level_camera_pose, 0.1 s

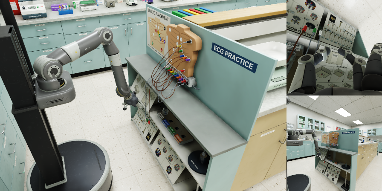R -74 1047 1386, 31 85 42, -79 0 61, 23, tips 0 -24 176, 30 121 160, 0 22 178, -30 125 156. Base. Camera 1580, -1 56 83, 100 2 0
R481762597531585542421500561023t500500500i500500500m500500500r500500500 B500500500

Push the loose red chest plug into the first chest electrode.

R482764597531586541418502557023i500505496
